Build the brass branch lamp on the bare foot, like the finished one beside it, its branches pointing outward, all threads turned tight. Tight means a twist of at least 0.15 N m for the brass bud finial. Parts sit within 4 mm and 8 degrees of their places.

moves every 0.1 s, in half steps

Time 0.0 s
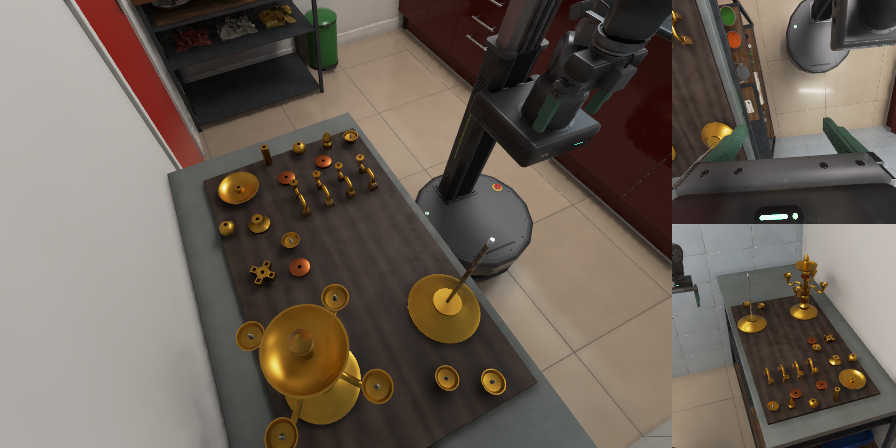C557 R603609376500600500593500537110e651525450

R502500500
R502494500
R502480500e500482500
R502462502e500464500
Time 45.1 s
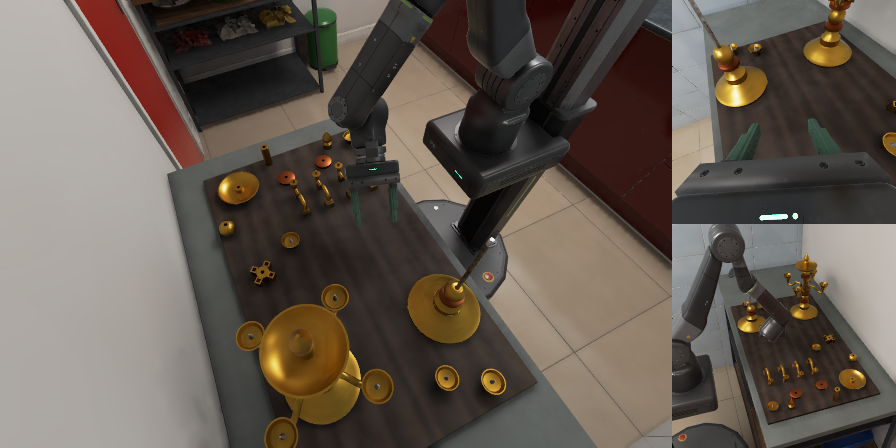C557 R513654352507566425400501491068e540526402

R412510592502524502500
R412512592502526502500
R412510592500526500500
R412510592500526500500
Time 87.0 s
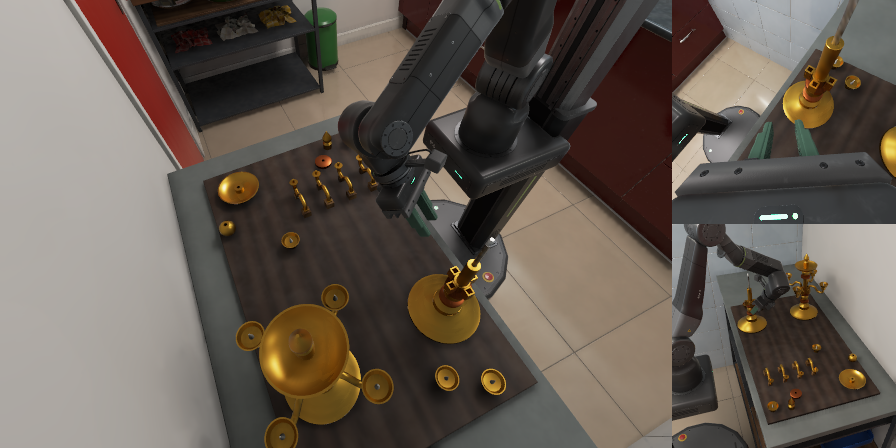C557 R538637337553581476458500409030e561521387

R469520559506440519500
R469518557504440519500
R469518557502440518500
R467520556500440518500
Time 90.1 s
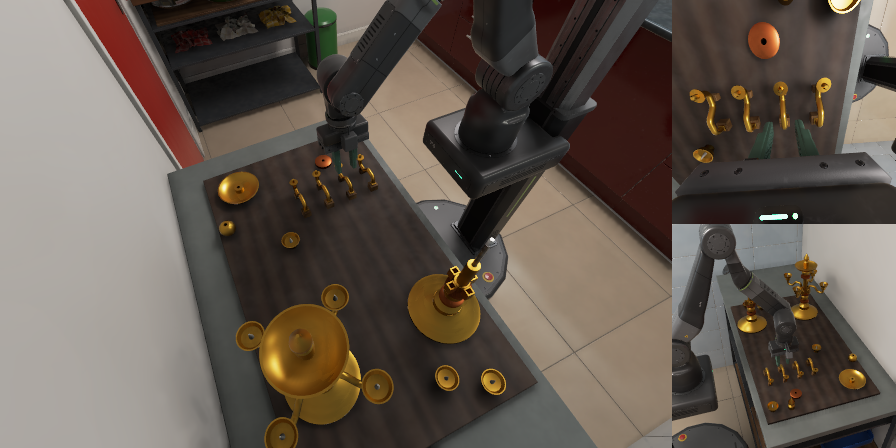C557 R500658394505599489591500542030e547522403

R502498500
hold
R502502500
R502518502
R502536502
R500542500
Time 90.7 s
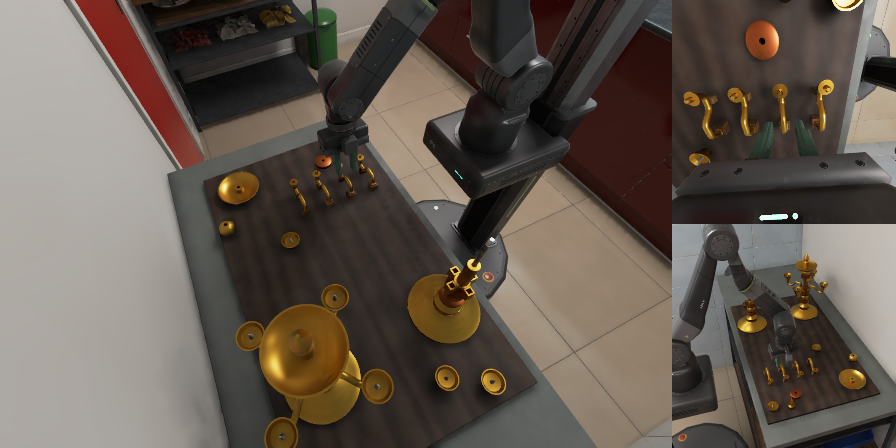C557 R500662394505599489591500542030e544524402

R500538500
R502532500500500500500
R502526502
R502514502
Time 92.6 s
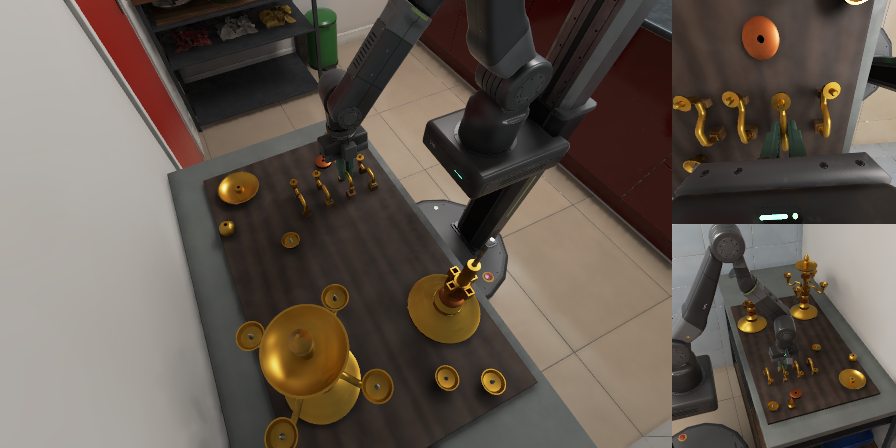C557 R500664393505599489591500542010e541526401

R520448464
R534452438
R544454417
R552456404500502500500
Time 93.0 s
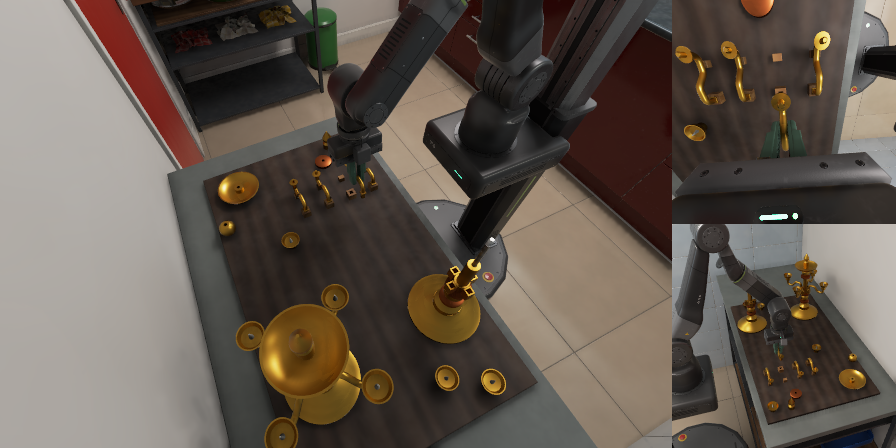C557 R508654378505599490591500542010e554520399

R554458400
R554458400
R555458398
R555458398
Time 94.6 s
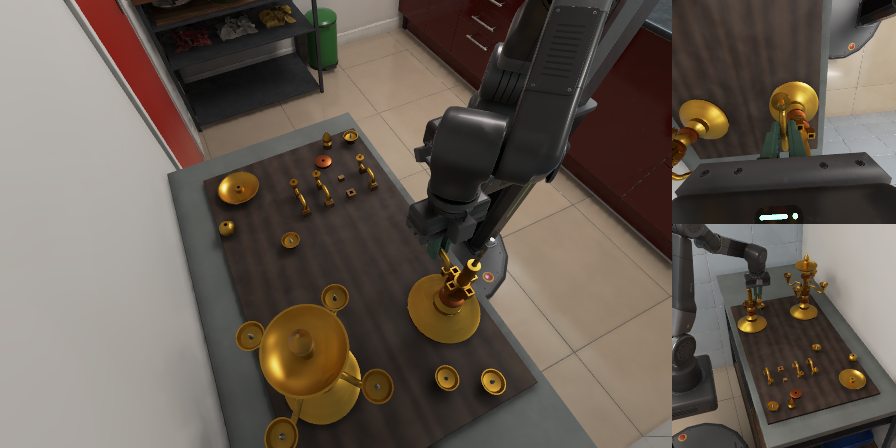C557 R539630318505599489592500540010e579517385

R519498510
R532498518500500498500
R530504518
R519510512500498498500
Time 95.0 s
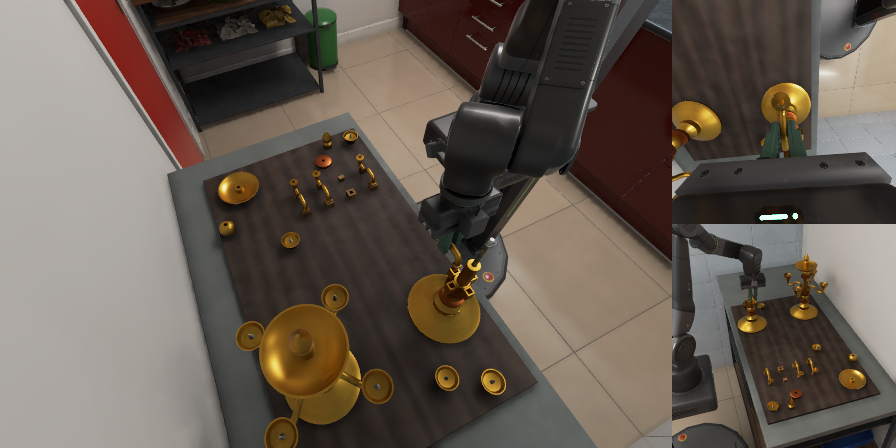C557 R544631321506599489592499540010e581515388

R509514505
R504512502
R500508502
R500502502
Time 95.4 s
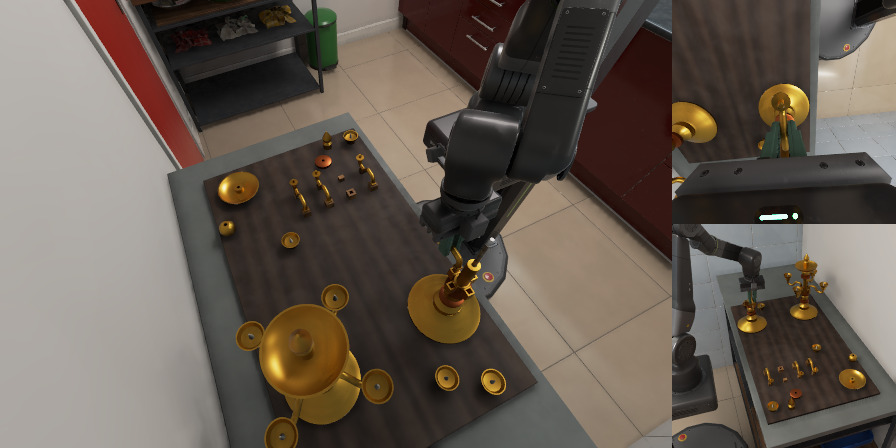C557 R545634321507599490591498540010e581516386

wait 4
R500498504
hold
R500498504
hold
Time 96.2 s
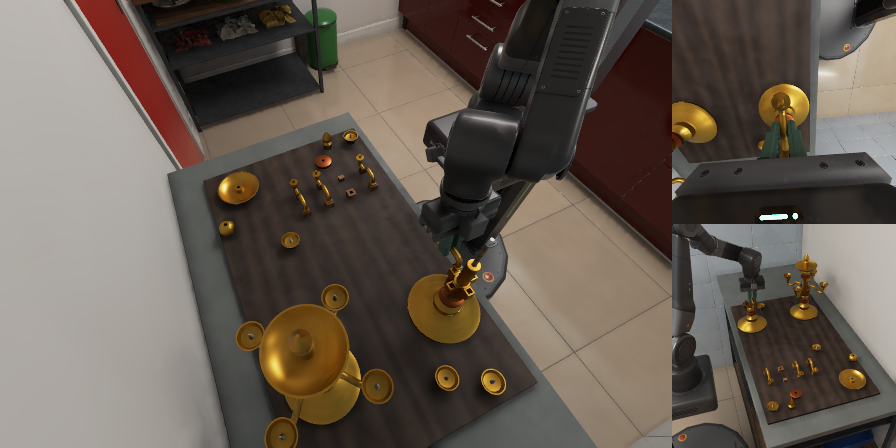C557 R545634321507599490591498540010e581516387

hold
R500504502
R500512502
R500516502
R500514504500500500516
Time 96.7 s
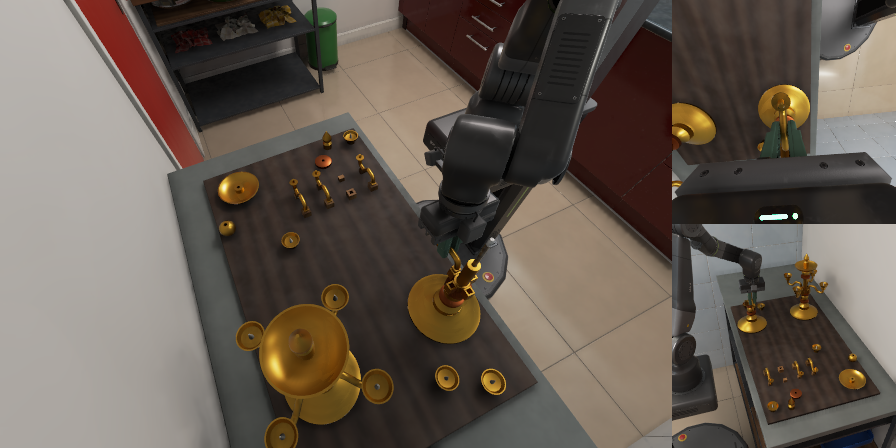C557 R545636321507599490591498540010e581517385

hold
hold
hold
hold
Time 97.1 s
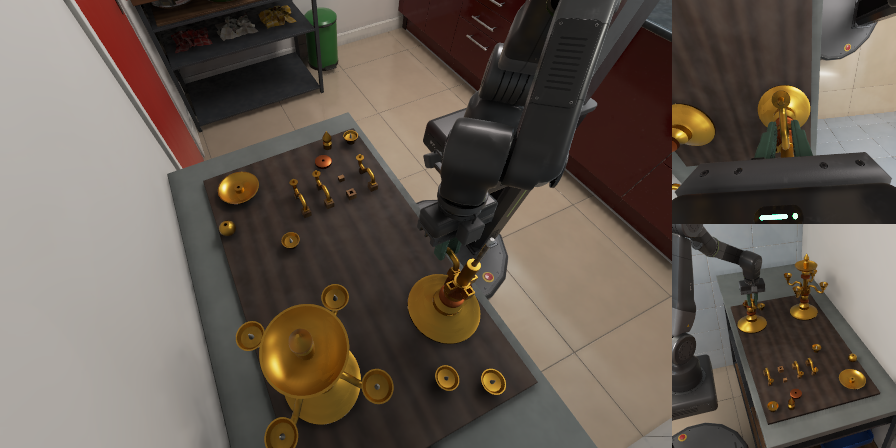C557 R545637322507599490591498540027e580517385

R500500502
hold
hold
hold
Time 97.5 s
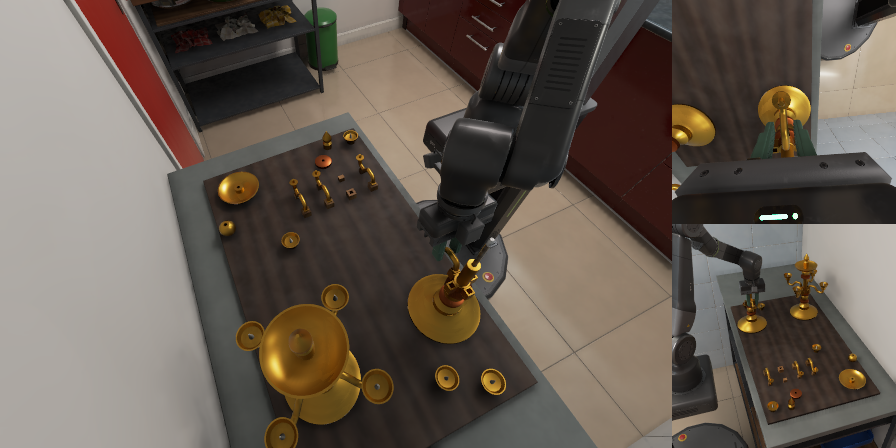C557 R545637322507599490591498540026e580517384

R500470502
R496444498
R480444485
R457464471502500500538
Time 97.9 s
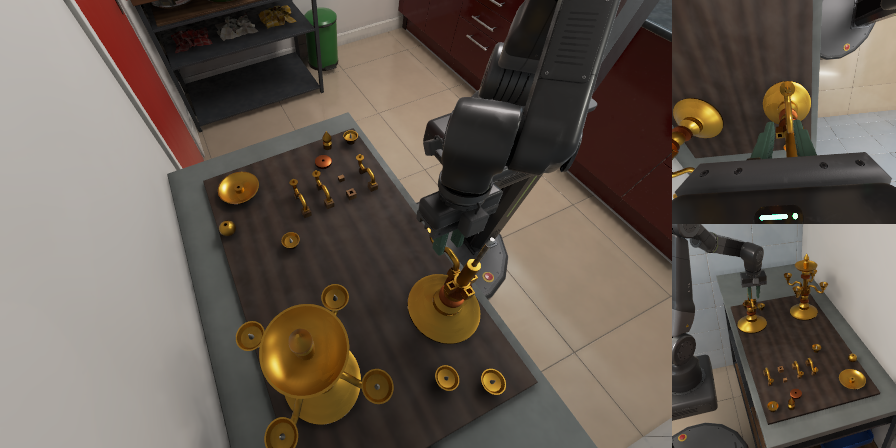C557 R542627319506599490591498540026e581515388

R435500452504498502500
R421534440504498502500
R420554430504498502500
R433562423503498504500
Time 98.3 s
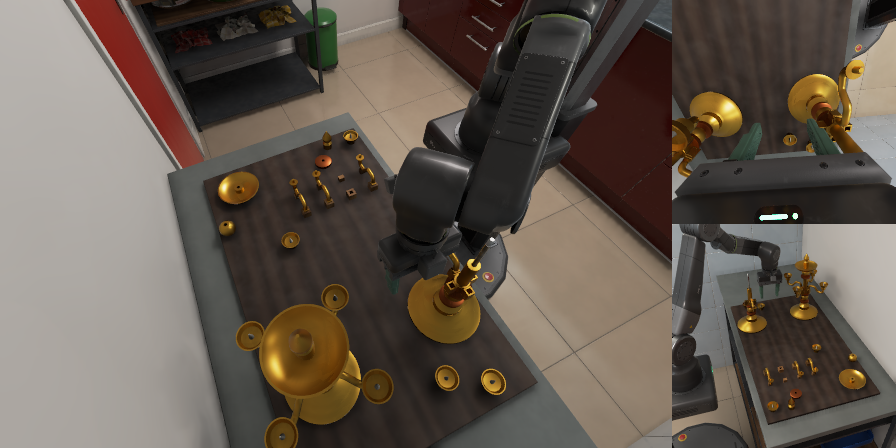C557 R525635305505600493591498542064e571524373

R468568418503498504500
R504570414505498505500
R542566416505498505500
R569560426503498504500
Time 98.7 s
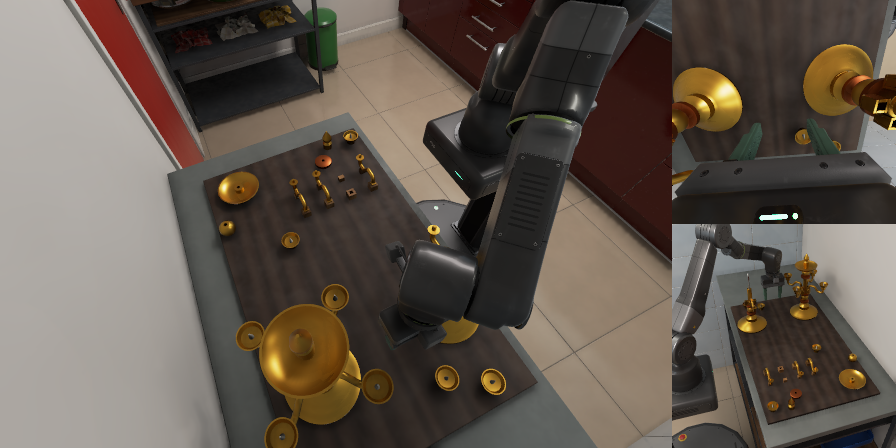C557 R528651286502600498590499543064e568539354

R580554435502498504500
R581548443502498502500
R564536455502498502500
R544524471
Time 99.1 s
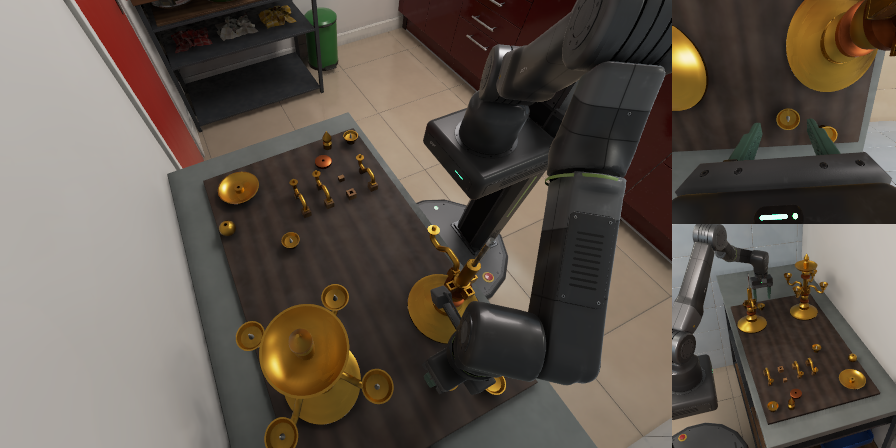C557 R543660274500600500590500544064e575547343

R522510489
R506500499
hold
hold
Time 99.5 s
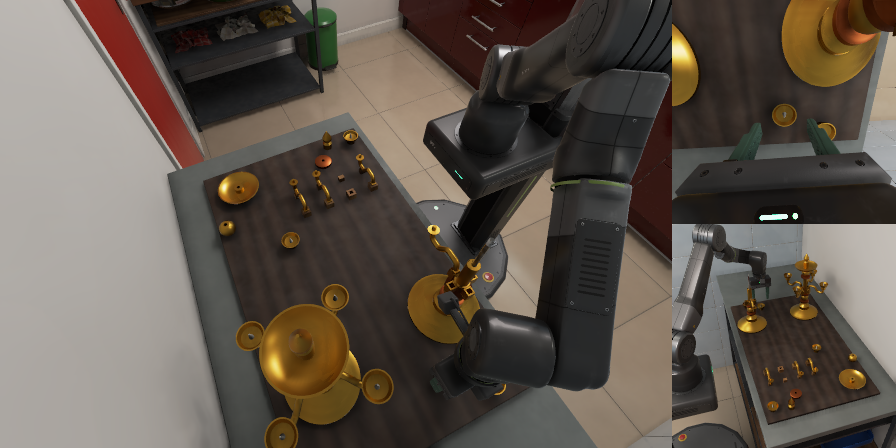C557 R545661273500600500590500544064e577548341

R502518502
R502536504
R502540504
R500536504
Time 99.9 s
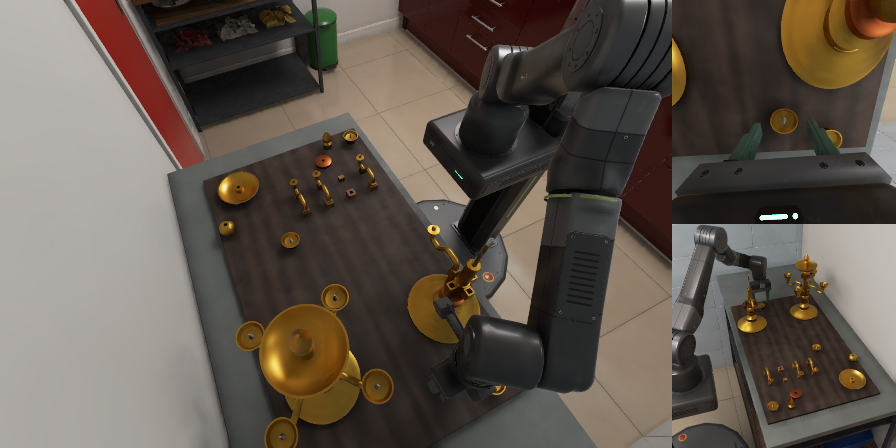C557 R545669273500600500590500544064e576551339

R502530504
R502524504
R502514504
hold
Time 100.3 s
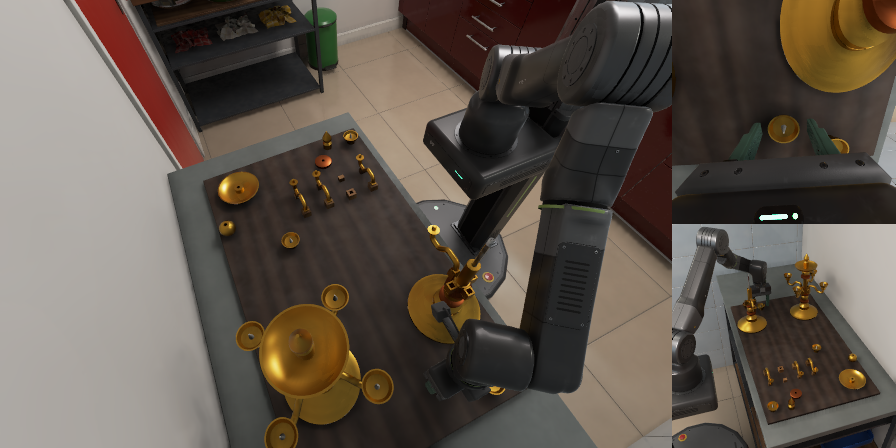C557 R545674274500600500590500544064e576554337

hold
R500496502500500500460
R500498500500500500460
R502498502500500500460
R502498502
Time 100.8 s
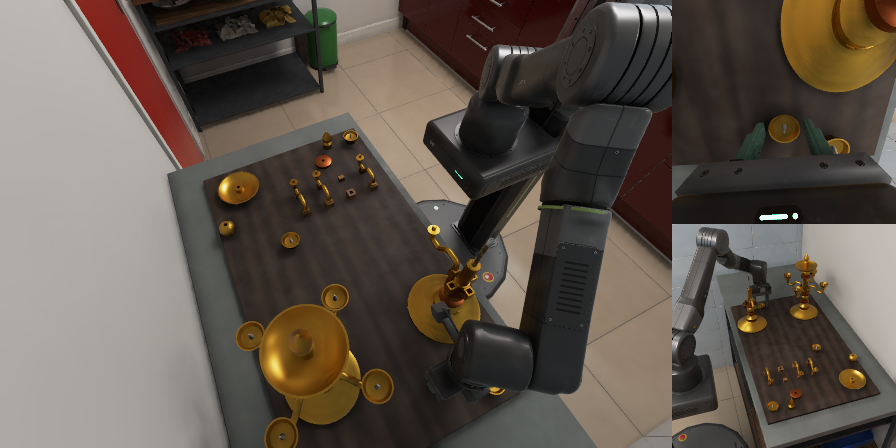C557 R545673273500600500590500544044e576554337

R502498502500500500460
R500498502500500500490
R500498502500500500490
R502498504500500500490
hold
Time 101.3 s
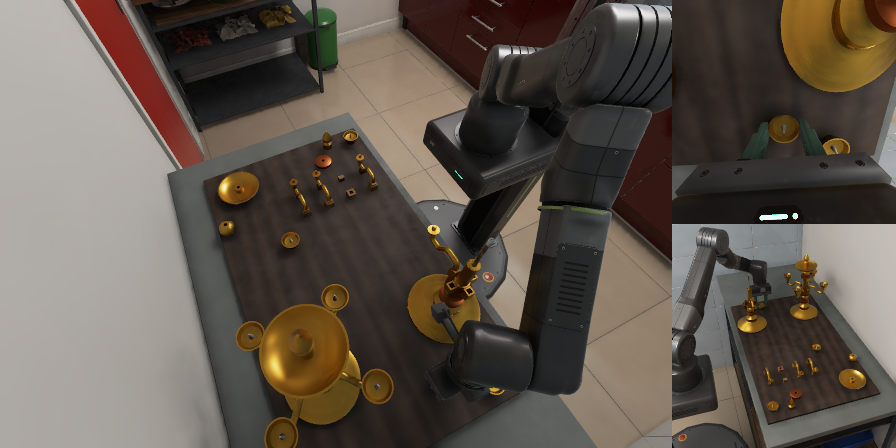C557 R545673273500600500590499544043e576555337

hold
hold
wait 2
R498470504
R495438509
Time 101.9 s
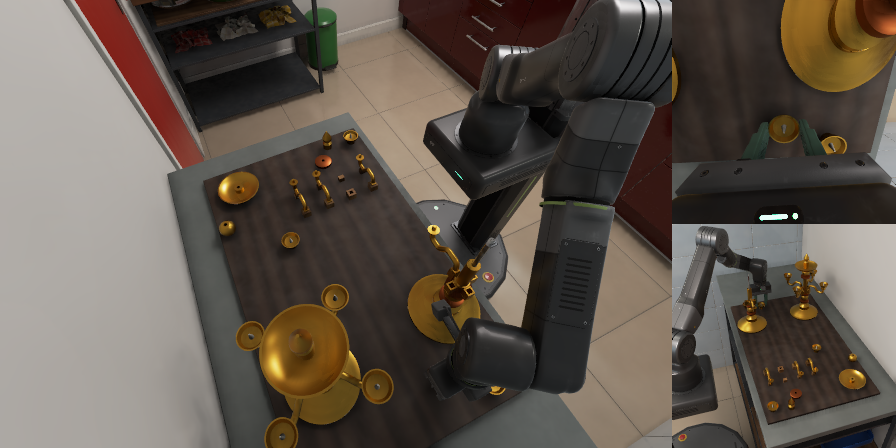C557 R545669274500600500590499544043e576553338

R487410527
R477396542
R470390551
R469390555500500500500
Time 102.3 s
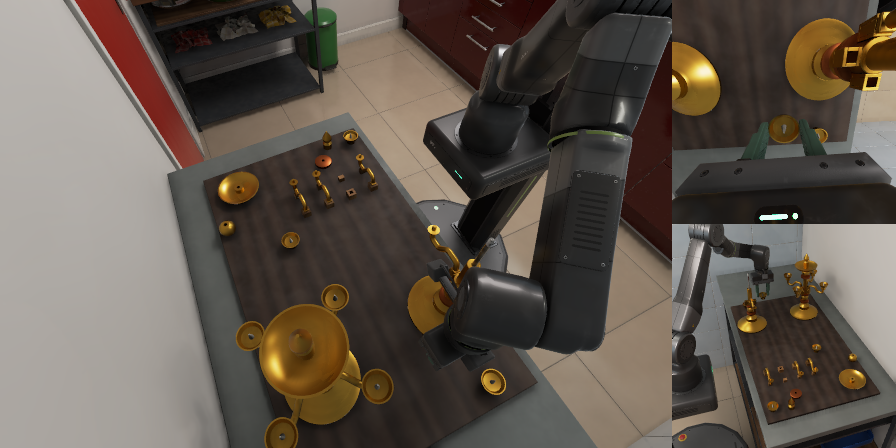C557 R539647283500600500590500544043e575540350

R469390557
R471392559
R476400568
R484410581
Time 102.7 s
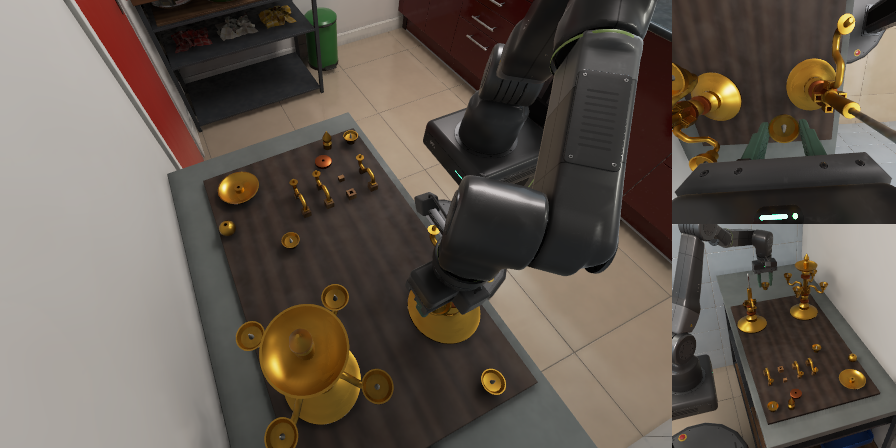C557 R533624296500600500590500544043e576527366

R500430599
R515456613
R528486614
R537508607
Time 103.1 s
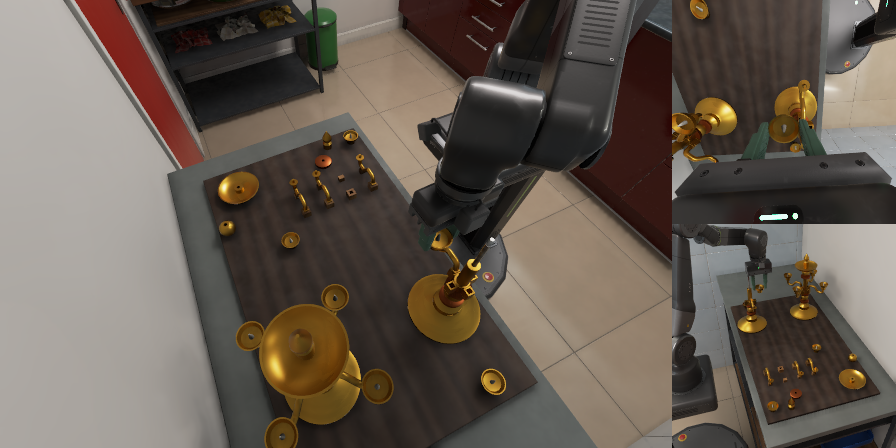C557 R537617320500600500590500544043e581516387

R534514583
R524512555
R511508527
hold
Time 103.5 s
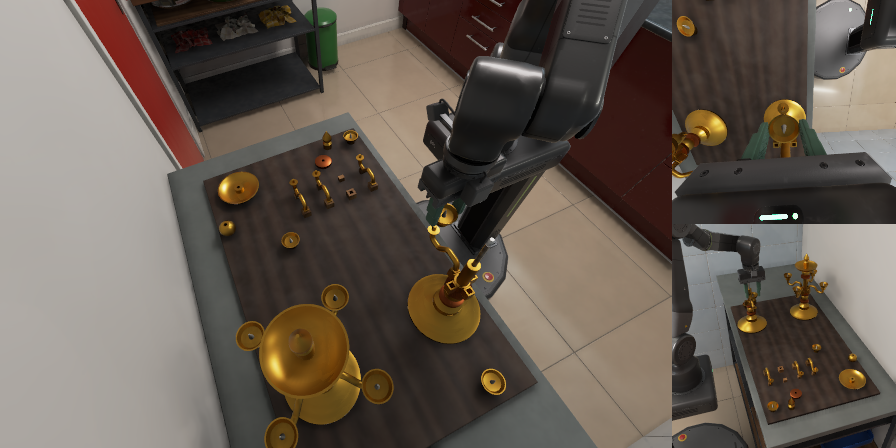C557 R541620330500600500590500544043e585513396

hold
hold
R497512510496500500500
R494526515494500497500
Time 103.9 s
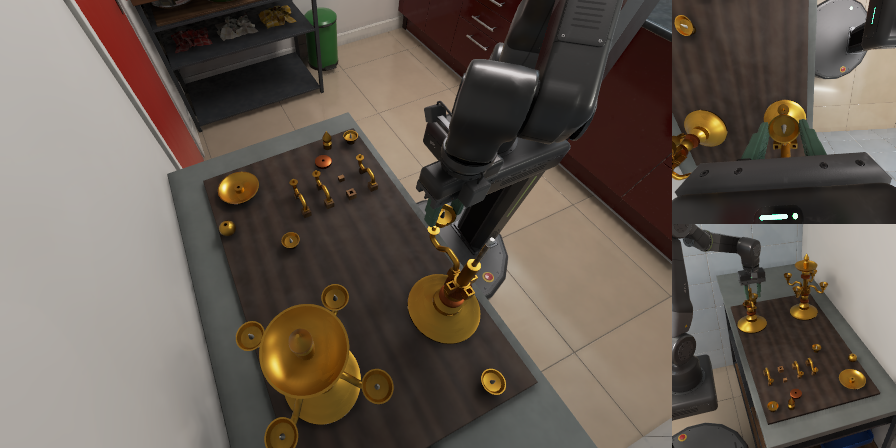C557 R541622331501600499590500544043e584513396

R494528513494500497500
R495526505
R500522502
R502514502
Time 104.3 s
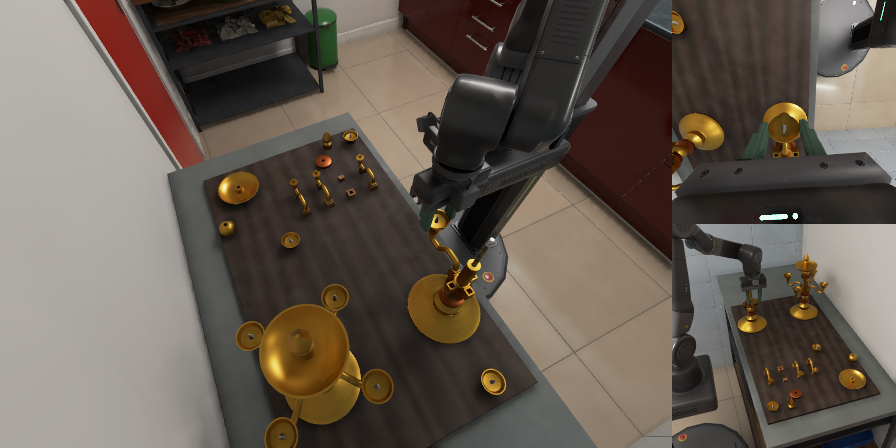C557 R540627332502600497590500544043e583513394

R502506502
R500502502
hold
hold
R502504502
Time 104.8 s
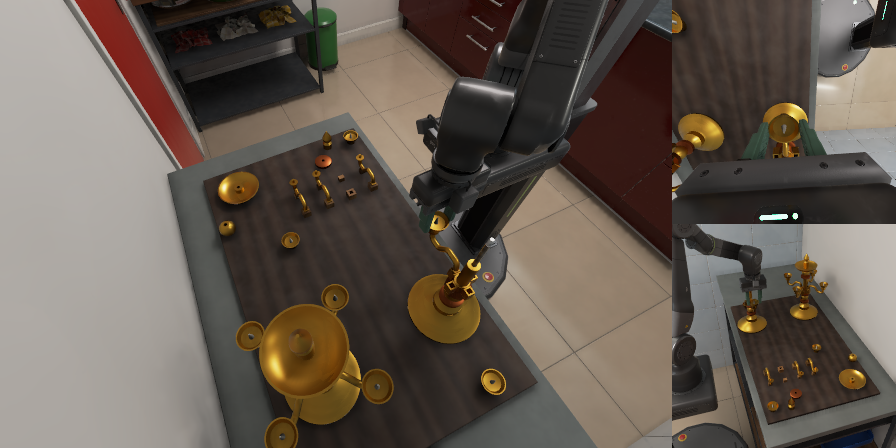C557 R540628332502600497590500544043e583513394

R502510502500500500516
R500508502
R500502500
hold
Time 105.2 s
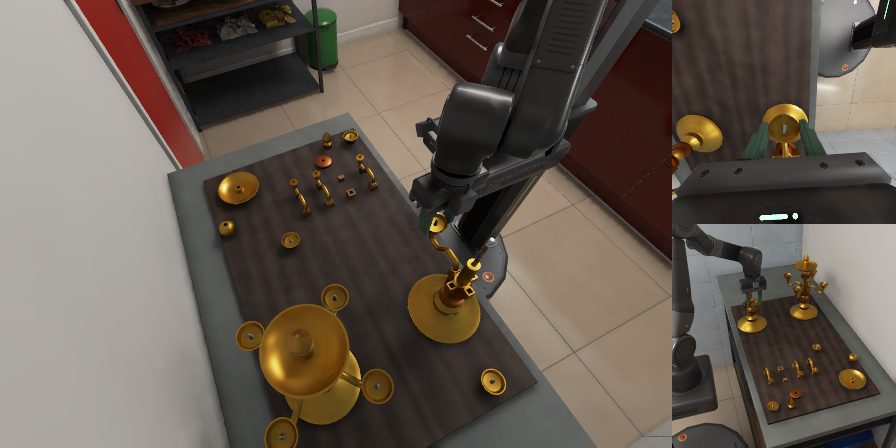C557 R540630332502600497590500544043e582514393

hold
R500500502
hold
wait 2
R500478504
